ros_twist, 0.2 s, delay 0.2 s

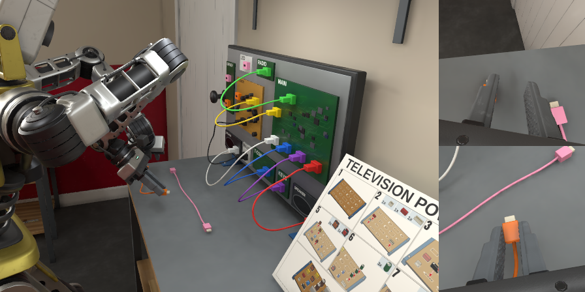R 346 -98 63, 51 -49 -71, -70 -72 0, 17. L 474 138 55, 49 51 -71, 72 -69 0, 30. Base. Camera -154 -860 524, 65 68 -35, 73 -69 1

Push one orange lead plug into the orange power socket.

right_twist: {linear: {x: 0.000, y: 0.005, z: -0.025}, angular: {x: 0.00, y: 0.00, z: 0.63}}
right_gripper: {position: 0.000}
left_twist: {linear: {x: -0.041, y: 0.006, z: -0.025}, angular: {x: 0.00, y: 0.00, z: 0.00}}
left_gripper: {position: 0.030}
cmd_vel: {linear: {x: 0.000, y: 0.000}, angular: {z: 0.00}}
